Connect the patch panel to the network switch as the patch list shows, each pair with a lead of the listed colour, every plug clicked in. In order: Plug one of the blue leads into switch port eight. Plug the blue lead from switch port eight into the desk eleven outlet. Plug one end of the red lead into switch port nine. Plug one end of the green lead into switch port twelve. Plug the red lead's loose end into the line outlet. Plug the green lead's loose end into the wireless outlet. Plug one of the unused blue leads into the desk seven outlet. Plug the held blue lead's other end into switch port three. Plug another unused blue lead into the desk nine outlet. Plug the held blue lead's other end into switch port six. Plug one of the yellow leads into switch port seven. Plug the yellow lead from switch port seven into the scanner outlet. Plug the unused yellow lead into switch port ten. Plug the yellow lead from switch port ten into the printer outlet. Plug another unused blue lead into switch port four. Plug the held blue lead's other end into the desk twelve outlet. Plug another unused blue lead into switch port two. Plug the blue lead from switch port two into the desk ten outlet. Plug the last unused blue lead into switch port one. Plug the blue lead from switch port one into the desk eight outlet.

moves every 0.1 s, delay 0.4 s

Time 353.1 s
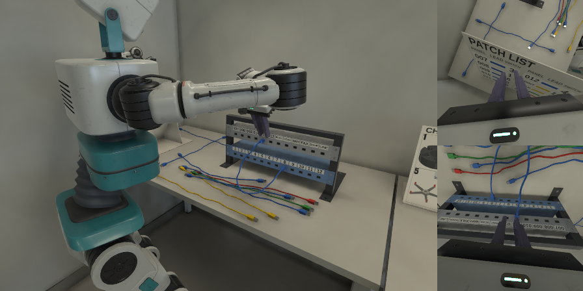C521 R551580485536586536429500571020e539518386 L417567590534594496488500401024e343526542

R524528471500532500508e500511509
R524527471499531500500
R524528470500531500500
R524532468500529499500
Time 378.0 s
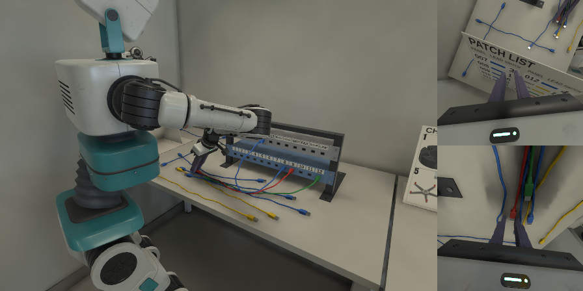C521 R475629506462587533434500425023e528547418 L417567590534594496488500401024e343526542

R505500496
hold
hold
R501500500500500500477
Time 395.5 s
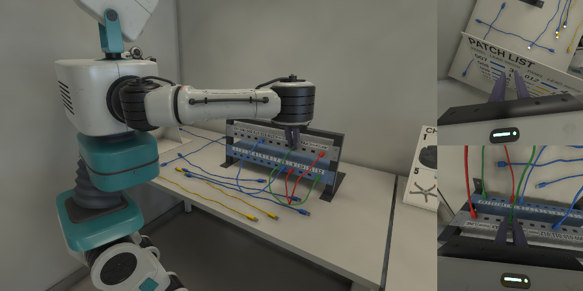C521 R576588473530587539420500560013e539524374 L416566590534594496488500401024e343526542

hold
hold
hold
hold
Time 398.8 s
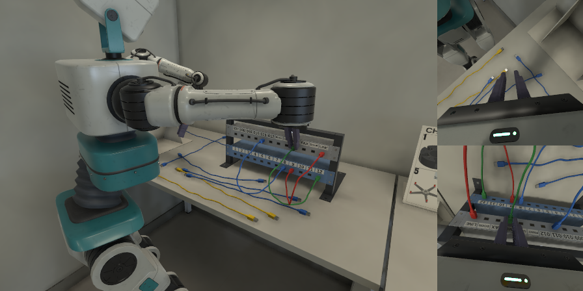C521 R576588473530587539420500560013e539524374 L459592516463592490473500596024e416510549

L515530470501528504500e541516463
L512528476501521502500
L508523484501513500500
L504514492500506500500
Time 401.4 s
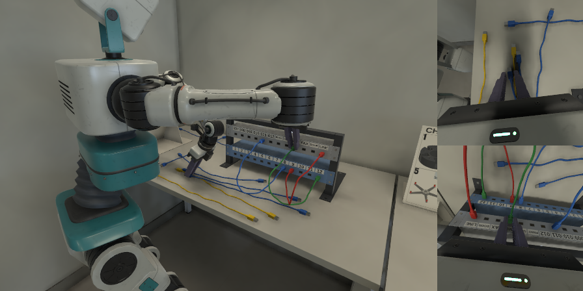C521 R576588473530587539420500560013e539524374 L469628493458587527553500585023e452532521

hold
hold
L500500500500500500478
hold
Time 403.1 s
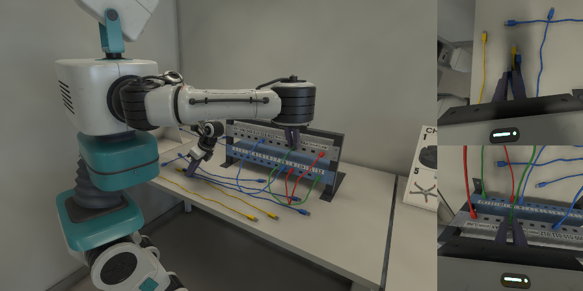C521 R576588473530587539420500560013e539524374 L469628493458587527553500585013e452532521

L503500498
L503501498499500500481
hold
L501501500500500500500
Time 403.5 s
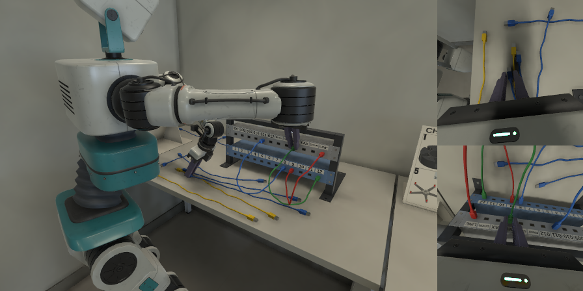C521 R576588473530587539420500560013e539524374 L469628493458587527553500585019e452532521

hold
hold
hold
R500499501
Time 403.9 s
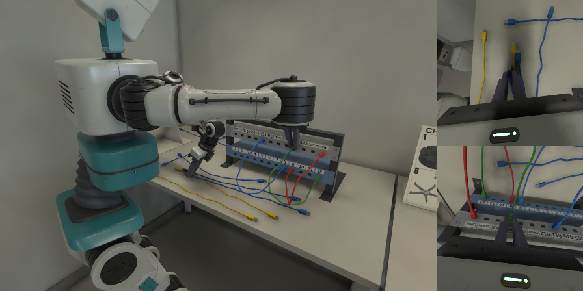C521 R576588473530587539420500560013e539524374 L470628492457587526553500585013e453533520

R500499501501499499514
R500499501501499500507
R500499501500500500500
hold
hold
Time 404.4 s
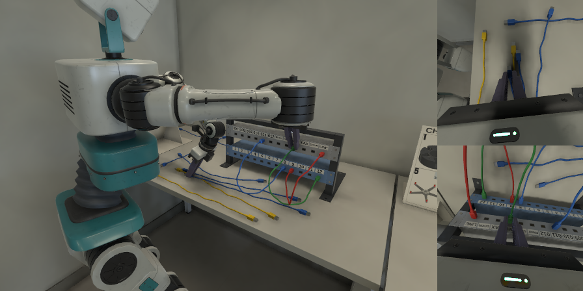C521 R576588473530587540420500560013e539524373 L470628492457586527553500585013e453533520

hold
R499498499 L500499500
R497486498 L500489500
R492474496500499501500 L499477501
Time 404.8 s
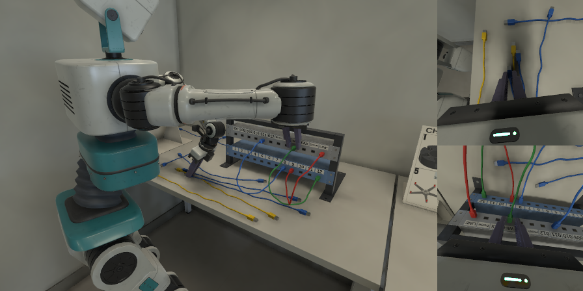C521 R576587473530587540420500560021e539524373 L470628492457586527553500585013e453533520

R473473494495492503500 L492466506500502500500
R453481493490484506500 L484459514500504501500
R441491498486478507500 L477458522500506501500
R439501502482475507500 L471461527500508501500
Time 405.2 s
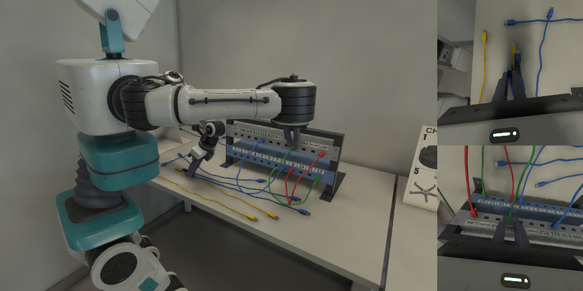C521 R576585473530587540420500560020e539523373 L470626492458587527553500585013e453531521

R442506504480473507500 L471464533500510501500
R446506503480473505500e498489545 L473466538500512501500
R450507502480473502500e495489549 L476467540500513501500e459473522
R454509502479473500503e491491552 L478468542501514502500
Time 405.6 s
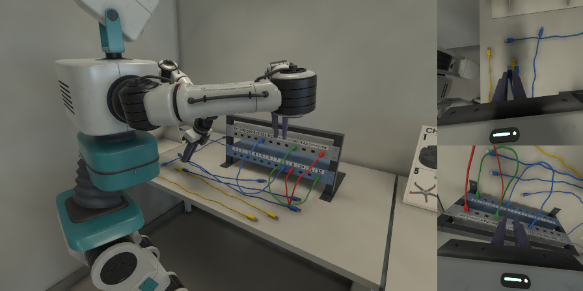C521 R558576471516593533409501542020e538518374 L464610498460587529558500582013e446519529

R458514501479474499500e488497553 L481469545501515502500
R462522500480474496500 L484471547500517501500
R467531499481474494500 L490472548500522500500
R473539497482474492500 L496474549501525500500
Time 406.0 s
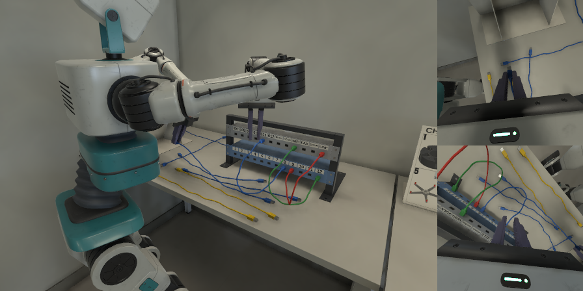C521 R534579472501600507400501502020e538514393 L452594514466587535571500570013e428506541

R479546496484475491500 L503477547501526501500
R484548496487477491500 L507481542501525501500
R488540497491484493500 L507486534501521500500
R491529498495490496500 L505490524501515500500
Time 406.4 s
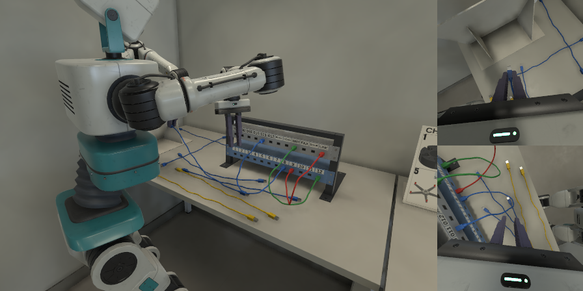C521 R517589472510597477408501461023e531515416 L446581534477587543588500547013e405500549

R496515499498495498500 L503494512501508500500
R499505499 L501498503
hold
hold
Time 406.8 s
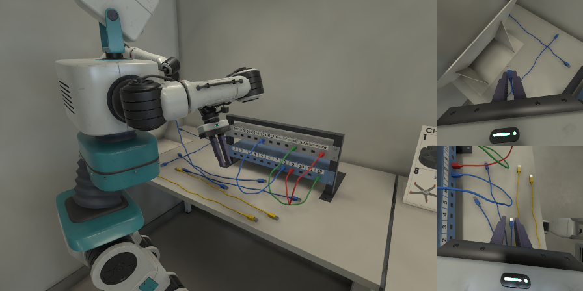C521 R509608471532588465425500433023e522524432 L448573553494587549599500513013e385501552

hold
R494509502 L500500500
R488519504500499500500
R485525505500497500500
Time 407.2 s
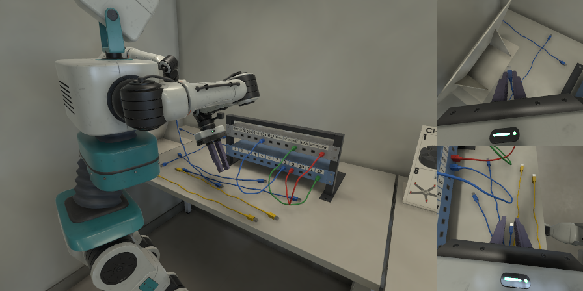C521 R508612470535587464429500430023e520526434 L448571556497586550600500506013e382502552

R486528505
R491527503500499500500
R496522502
R499512501
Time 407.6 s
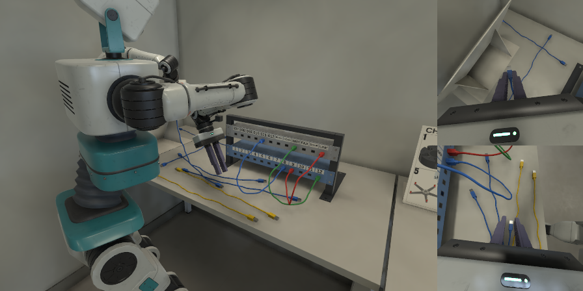C521 R505616471535587465429500430023e519529436 L448571556497586550600500506013e382502552

hold
R500500500
R500500500500500500477
hold
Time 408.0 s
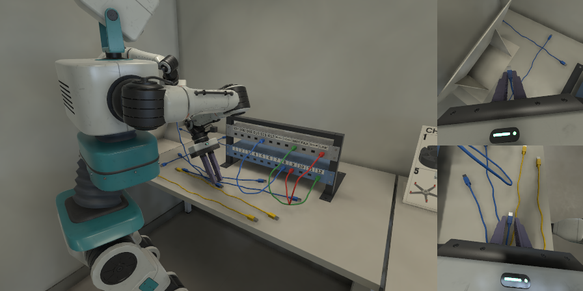C521 R501627472536586465430500428023e514536440 L448571556497586550600500506013e382502552

hold
hold
hold
hold
hold
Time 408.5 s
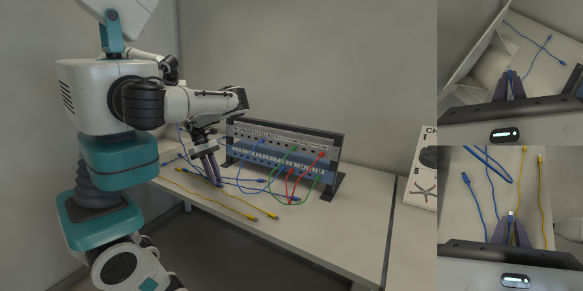C521 R501628473536586465431500428023e514537440 L448571556497586550600500506013e382502552

hold
R502485502
R504470504500498500500
R507461507500490500500
R510459509500481500500
R513465511500474500500 L501501498500501500500
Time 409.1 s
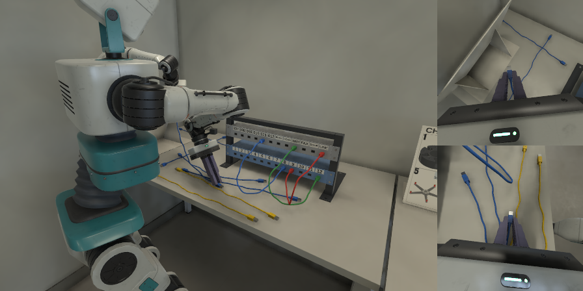C521 R501628472536586465431500428013e514537440 L448571556497586550600500506013e382502552

R514475512499469500500 L503502495500503500500
R516483513499467500500 L506503491500505500500e505497499
R517487514500466500500 L507504487500506500500e507495498
R517491515500466500500 L508505484500507500500
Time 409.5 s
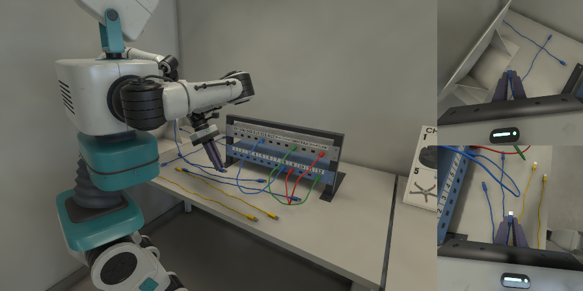C521 R505611476542587474447501415013e517526438 L448571556497587550600500506013e382502552

R517494516500467500500 L510506482499508500500
R517497516500467500500 L511507481499509500500
R517499516500466500500e516490471 L511507480500510500500
R518501517500466500500e515492470 L511507480500509500500
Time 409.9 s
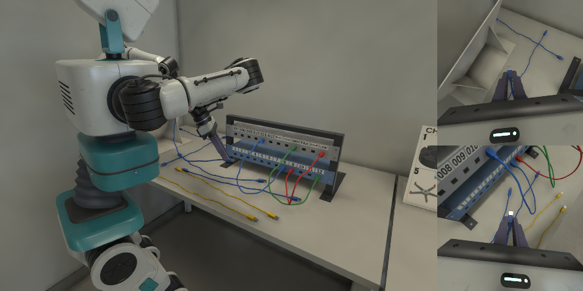C521 R512603482550587498496500400013e522516431 L451573551501586550600500498013e384501551

R518505516500466500500 L510507481499509500500
R518514516500469500500 L509506483499508500500
R517521515500474500500 L508505485500507500500
R515522515500485500500 L506504490500505500500
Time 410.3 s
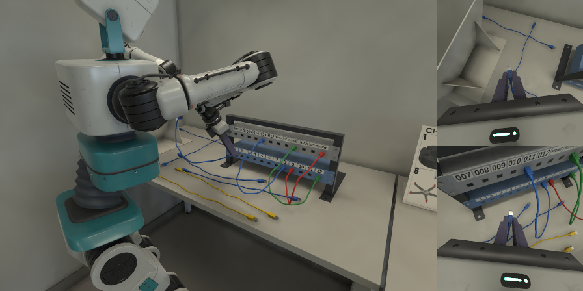C521 R520602489544587523546500411013e528512420 L456576543508586550599500484013e390500551

R513518514500495500500 L503502494
R507510510 L501501497499501500500
L500501499500501500500
R500499501 L500500500
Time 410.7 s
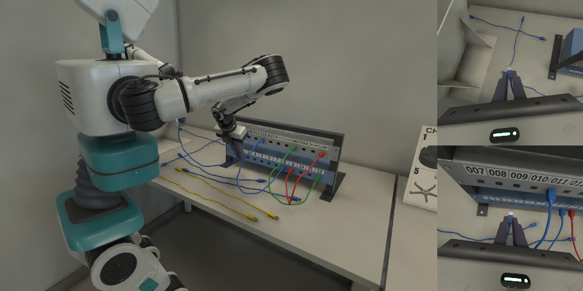C521 R528609496531587539579500438013e534514410 L459578535513586548596500473013e395500551

hold
hold
hold
R501500500
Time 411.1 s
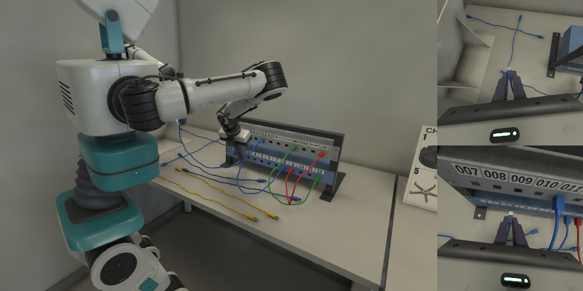C521 R530613500530587540580500440013e533518412 L460579534514587548596500471013e397500550

R502500501
R503500502
R503500504
R503500505
R503500504
R503500504
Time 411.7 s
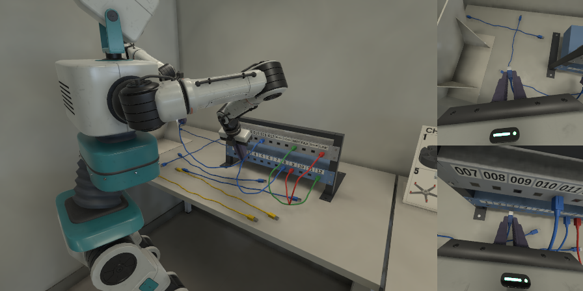C521 R531613500530587540580500440013e533517412 L460579534514587548596500471013e397500550

R503500505
R504500505
R505500506
R505500506
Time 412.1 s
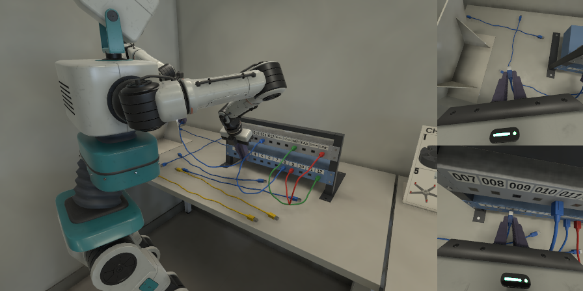C521 R532613502530587539580500440013e533518413 L460579534514587548596500471013e397500550

R505500507
R506500507
R506500507
R505500507
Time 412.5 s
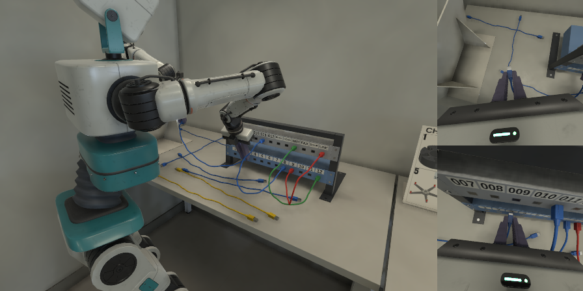C521 R533613503530587539580500440013e533518414 L460579534514587548596500471013e397500550

R506500508
R507500509
R501501501500500500500
R501500501502500499500
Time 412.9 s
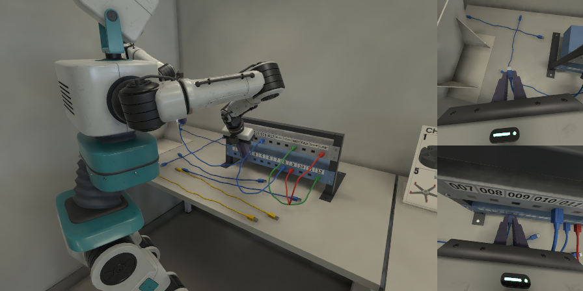C521 R534613504529588538580500440013e532518414 L460579534514587548596500471013e397500550

hold
hold
R501500502
hold
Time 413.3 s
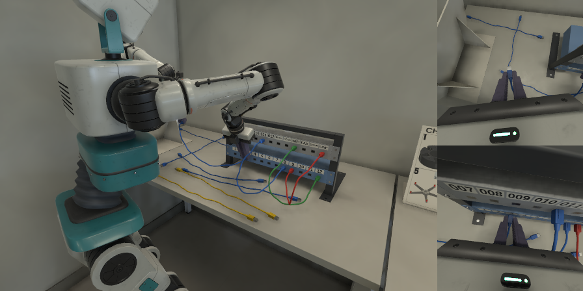C521 R534613504529588537580500440013e532518415 L460579534514587548596500471013e397500550

hold
R501500501502500499500
R500500500502499499515
R500499500501499500507
R500499500500500500500
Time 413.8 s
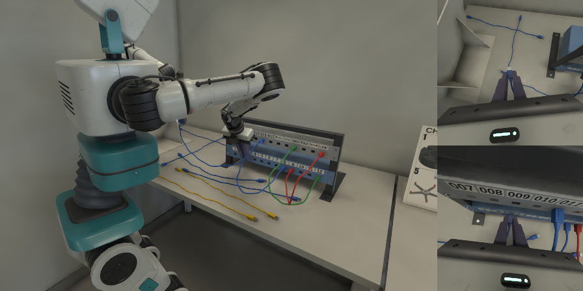C521 R534613504529587539580500440013e532518414 L460579534514587548596500471013e397500550

hold
hold
hold
hold
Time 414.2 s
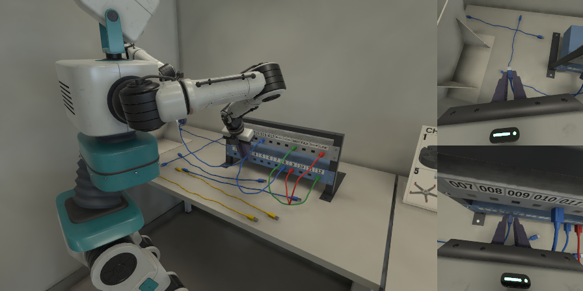C521 R534613504530587540580501440028e533519413 L460579534514587548596500471013e397500550

R499491499
R498477497
R498460491 L508500498
R499447484499500501500 L521500494500501500500
R504444476498500502500 L536500488500504500500
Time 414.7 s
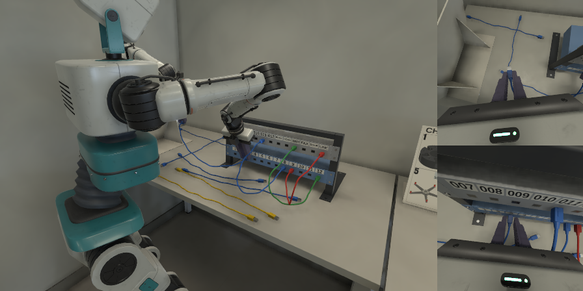C521 R534612504530587540580500440020e533518413 L460579534514587548596500471013e397500550

R510447469497500502500 L548501481500508500500
R516454461497500502500 L554503475500511499500
R522462455497500502500e500484449 L555503470500513499500e544500481
R526468452497500502500e498490448 L554503468500514499500e541501479
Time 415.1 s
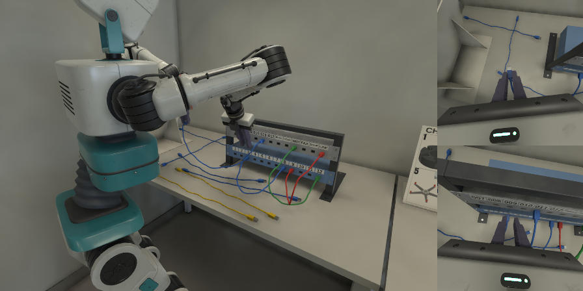C521 R533593499529587540580500440020e533509407 L466579533515587548595500470013e401499550

R527471451497500502503 L553503468500515499500e538504478
R523477458 L550508469500513499500e536508478
R518483468498501501500 L547513471500509499500e536513476
R511490481 L538515483499505499500e526513482
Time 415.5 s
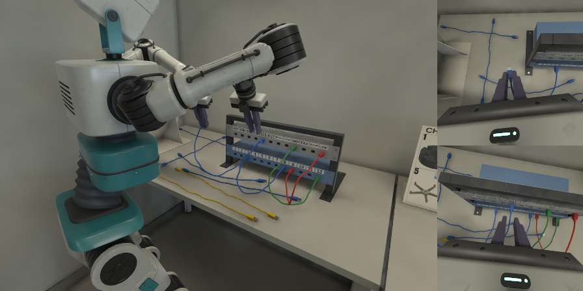C521 R541574481527589537580500440020e534499386 L490580521522587545589501455013e421499542

R505496493 L525514500
R501500499499500500500 L513509508
L505504507500501499500
hold
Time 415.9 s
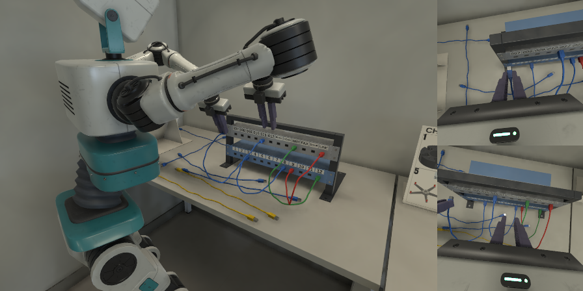C521 R550564464526590535580501440023e532499367 L511584508528587541581501441013e439503532

hold
hold
hold
hold
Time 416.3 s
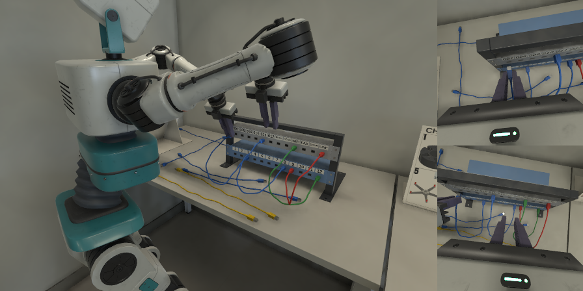C521 R550564464525591534580500440023e532499366 L516588510530587540580500440013e442506530

hold
L501500501
L503500501
L504500502
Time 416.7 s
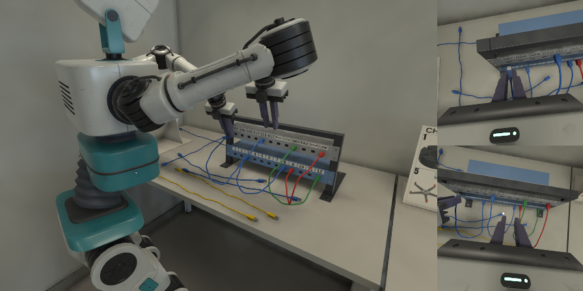C521 R550564464525591534580500440023e532499366 L516588510530587540580500440013e442506530

L504500504
L503500505
L503500505
L503500504
